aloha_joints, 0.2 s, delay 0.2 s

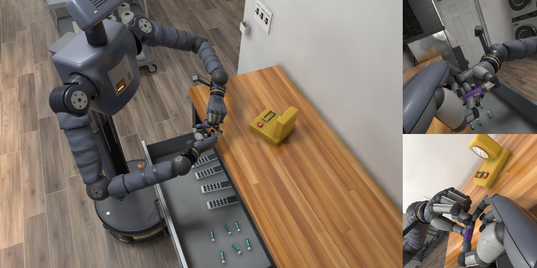R joints 26 28 -38 99 108 -45 31, 465 37 1113, -46 89 3, 87 46 -18, 28, tips 16 18 107, 16 77 107, 6 45 63, -10 43 56, -22 42 50. L joints 44 47 -54 112 98 -37 -18, 472 23 1109, -5 -59 -80, -48 72 -51, 2, tips 18 -33 106, 19 -57 108, 6 -43 70, -10 -41 63, -21 -40 56. Torso joints 826. Camera 796 -755 2108, -26 58 -78, 91 41 0
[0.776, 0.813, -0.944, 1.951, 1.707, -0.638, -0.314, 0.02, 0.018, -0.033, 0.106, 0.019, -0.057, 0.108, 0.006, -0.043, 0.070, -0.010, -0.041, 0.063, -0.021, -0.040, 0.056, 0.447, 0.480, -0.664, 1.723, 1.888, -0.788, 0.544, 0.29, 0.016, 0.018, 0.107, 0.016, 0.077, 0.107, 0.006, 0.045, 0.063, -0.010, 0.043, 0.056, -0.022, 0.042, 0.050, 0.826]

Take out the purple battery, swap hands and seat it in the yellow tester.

[0.776, 0.813, -0.945, 1.951, 1.705, -0.638, -0.312, 0.00, 0.018, -0.039, 0.104, 0.020, -0.050, 0.105, 0.006, -0.043, 0.065, -0.010, -0.041, 0.058, -0.021, -0.040, 0.054, 0.447, 0.480, -0.664, 1.723, 1.888, -0.788, 0.543, 0.28, 0.016, 0.018, 0.107, 0.016, 0.077, 0.107, 0.006, 0.044, 0.063, -0.010, 0.042, 0.056, -0.022, 0.042, 0.050, 0.826]
